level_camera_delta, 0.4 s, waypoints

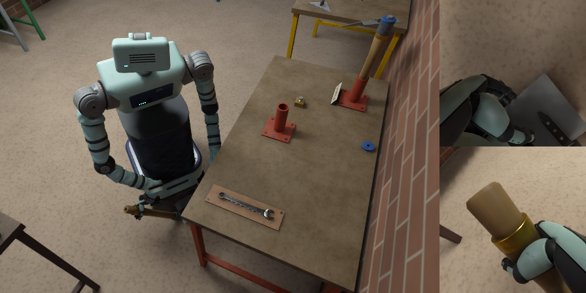R -466 1418 660, -13 57 -81, -74 49 46, 0, tips 13 33 100, 18 48 101, 3 40 101. L -106 1462 871, -64 63 -43, -55 -77 -31, 55, tips 13 -5 105, 18 -73 106, 4 -73 105. Base. Camera 1657, -2 78 62, 100 3 0

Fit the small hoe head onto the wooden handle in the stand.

R499502499502501499500t503526487i499491497m501492496 L500500500500500500501t500500500i500500500m500500500 B500500500
